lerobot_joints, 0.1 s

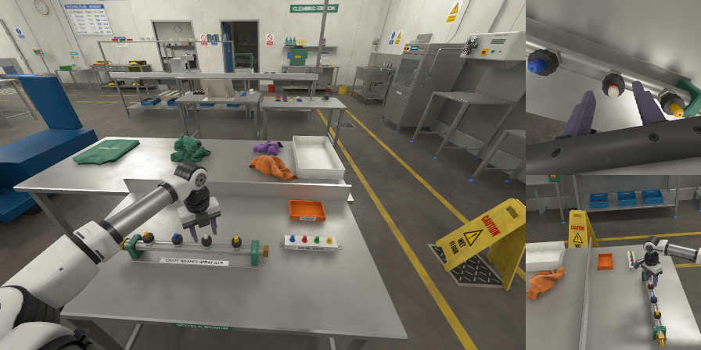R joints -81 93 86 107 85 94 -60, 668 219 124, -1 0 -100, 55 -84 0, 50. Torso joints 641. Base. Camera 259 6 632, 83 5 -55, 6 -100 0
{"j1.pos": -80.7, "j2.pos": 93.3, "j3.pos": 85.6, "j4.pos": 107.2, "j5.pos": 85.5, "j6.pos": 93.5, "j7.pos": -60.0, "grip.pos": 45, "t1.pos": 641.4, "forward.pos": 0.0, "left.pos": 0.0, "turn_left.pos": 0.0}

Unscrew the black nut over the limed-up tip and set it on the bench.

{"j1.pos": -80.9, "j2.pos": 91.6, "j3.pos": 87.6, "j4.pos": 107.8, "j5.pos": 87.8, "j6.pos": 91.9, "j7.pos": -49.7, "grip.pos": 45, "t1.pos": 641.5, "forward.pos": -0.2, "left.pos": 0.1, "turn_left.pos": 0.0}
